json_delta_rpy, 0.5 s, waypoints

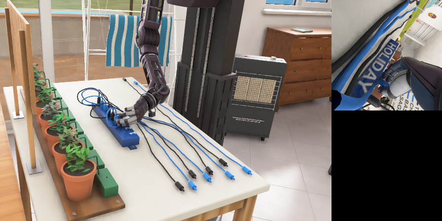R 417 56 48, 84 -48 -26, 49 87 -4, 17, tips 12 25 105, 20 54 105, 5 54 105, -8 34 52, -18 33 47. Base. Camera 1025 857 536, -66 -63 -40, -72 69 9

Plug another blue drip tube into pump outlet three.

{"arm": {"position": {"x": 0.7, "y": -3.5, "z": 15.7}, "rotation": {"roll": 17.0, "pitch": 25.8, "yaw": 13.7}, "grip": 0.23, "thumb": {"thumb_x": 0.1, "thumb_y": -1.4, "thumb_z": 0.3}, "index": {"index_x": 0.6, "index_y": 1.7, "index_z": 0.1}, "middle": {"middle_x": 0.0, "middle_y": 0.3, "middle_z": 0.0}, "ring": {"ring_x": 0.0, "ring_y": 0.0, "ring_z": 3.2}, "little": {"little_x": 0.1, "little_y": -0.2, "little_z": 2.1}}, "base": {"forward": 0.2, "left": 0.1, "turn_left": 0.0}}
